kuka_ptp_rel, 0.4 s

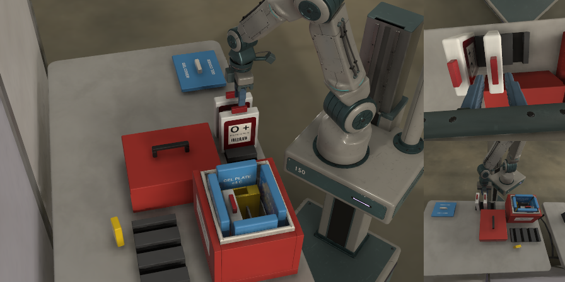R joints 26 17 -62 134 24 40 -67, 104 -336 227, 0 0 -100, 64 77 0, 32. Torso joints 525. Base. Camera 1238 435 1391, -56 -44 -70, -61 79 -1

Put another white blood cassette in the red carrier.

PTP_REL {A1 5.16, A2 3.20, A3 5.10, A4 1.06, A5 5.16, A6 -3.11, A7 -4.64}
